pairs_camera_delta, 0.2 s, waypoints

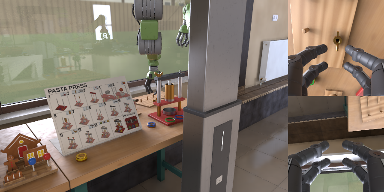R 295 -392 1745, -11 88 47, -84 18 -52, 22, tips 18 -19 146, 18 19 147, -18 19 147, -18 -19 147. L 65 -27 1575, 1 96 27, 85 14 -51, 30, tips 18 23 147, 18 -23 147, -18 -23 147, -18 23 147. Base. Camera 509, -2 -96 -28

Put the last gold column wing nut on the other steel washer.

R: position x=+0 y=+0 z=+0 grip=+1 index index_x=+0 index_y=+0 index_z=+0 middle middle_x=+0 middle_y=+0 middle_z=+0 ring ring_x=+0 ring_y=-1 ring_z=+0 | L: position x=+12 y=+9 z=+13 rotation rx=+0.5 ry=-0.9 rz=-0.6 grip=+1 thumb thumb_x=+0 thumb_y=-1 thumb_z=+1 index index_x=+0 index_y=+0 index_z=+0 middle middle_x=+0 middle_y=+0 middle_z=+0 ring ring_x=+0 ring_y=+0 ring_z=+0 | base forward=+0 left=+0 turn_left=+0.0
